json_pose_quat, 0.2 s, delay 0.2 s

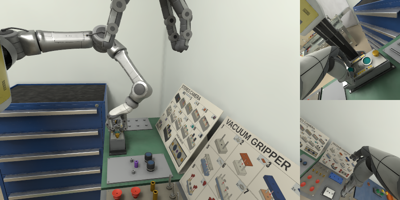R 569 -336 498, 0 0 -100, 100 0 0, 104, tips 9 -10 133, 25 112 135, 7 113 135, -11 113 131. L 527 127 78, -1 -1 -100, 100 1 -1, 8, tips 17 -33 123, 18 -67 124, 7 -48 72, -11 -45 64. Base. Camera 516 -672 509, 19 93 -32, 98 -19 4
{"right": {"position": [0.569, -0.336, 0.498], "rotation": [0.001, -0.707, -0.707, 0.001], "gripper": 0.104, "thumb": [0.009, -0.010, 0.133], "index": [0.025, 0.112, 0.135], "middle": [0.007, 0.113, 0.135], "ring": [-0.011, 0.113, 0.131]}, "left": {"position": [0.527, 0.127, 0.078], "rotation": [0.001, 0.704, 0.710, -0.005], "gripper": 0.008, "thumb": [0.017, -0.033, 0.123], "index": [0.018, -0.067, 0.124], "middle": [0.007, -0.048, 0.072], "ring": [-0.011, -0.045, 0.064]}, "base": [0.000, 0.000, 0.000]}

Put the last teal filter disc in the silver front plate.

{"left": {"gripper": 0.015, "thumb": [0.016, -0.029, 0.123], "index": [0.018, -0.073, 0.124], "middle": [0.007, -0.047, 0.073], "ring": [-0.011, -0.044, 0.065]}}
